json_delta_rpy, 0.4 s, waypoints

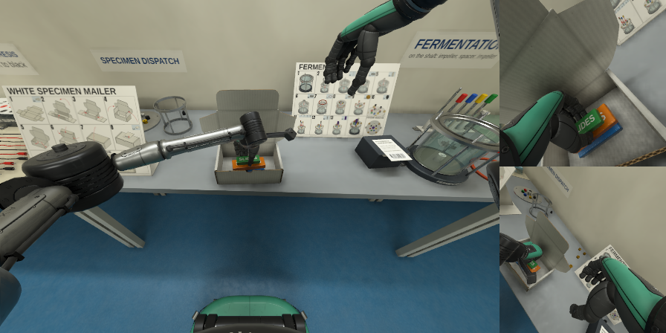R 523 -201 1154, -1 0 -100, 94 34 -1, 54, tips 15 12 124, 21 81 126, 4 81 125, -12 82 122, -28 84 109. L 571 1 875, 0 8 -100, -100 -8 0, 27, tips 15 -23 124, 21 -65 125, 4 -65 125, -12 -65 122, -28 -62 109. Base. Head 0 40. Camera 138 0 1296, 68 0 -73, 0 -100 0

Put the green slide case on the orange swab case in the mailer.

{"right": {"position": {"x": -0.1, "y": 0.0, "z": 0.0}, "thumb": {"thumb_x": 0.1, "thumb_y": -0.2, "thumb_z": 0.0}, "index": {"index_x": 0.0, "index_y": -0.2, "index_z": 0.0}, "middle": {"middle_x": 0.0, "middle_y": -0.4, "middle_z": 0.0}, "ring": {"ring_x": 0.0, "ring_y": 0.2, "ring_z": 0.0}, "little": {"little_x": 0.1, "little_y": -0.3, "little_z": -0.2}}, "left": {"position": {"x": -0.8, "y": -0.1, "z": -1.4}, "grip": 0.13, "thumb": {"thumb_x": 0.4, "thumb_y": -14.1, "thumb_z": -3.0}, "index": {"index_x": 0.4, "index_y": 7.3, "index_z": -1.9}, "middle": {"middle_x": 0.5, "middle_y": 3.3, "middle_z": -1.1}, "ring": {"ring_x": -0.4, "ring_y": 2.8, "ring_z": -0.1}, "little": {"little_x": 0.1, "little_y": 0.0, "little_z": 0.0}}}
